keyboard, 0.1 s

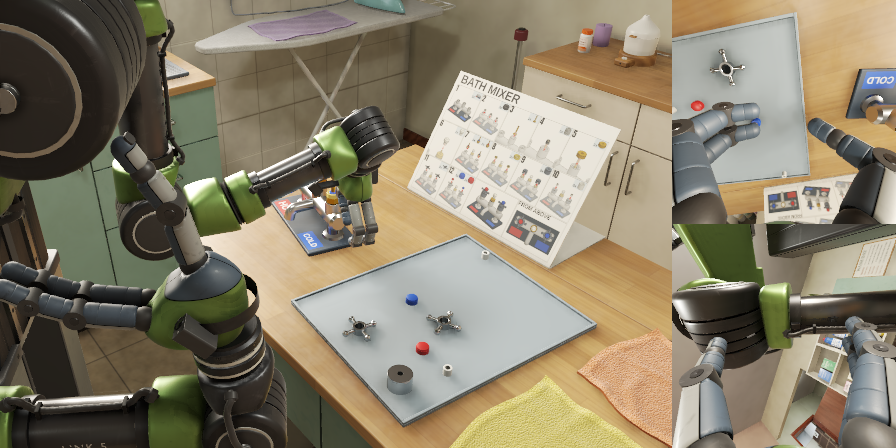R -192 262 421, -72 -69 -5, -69 72 -6, 126, tips 0 -75 146, 12 74 147, -12 74 147. L 30 667 1033, 0 100 1, -30 -1 95, 47, tips 0 33 129, 12 -31 131, -12 -31 131. Base. Camera 1666, 0 53 85, 100 0 0

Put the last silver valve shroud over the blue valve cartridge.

L> d6 f3 s22 e2
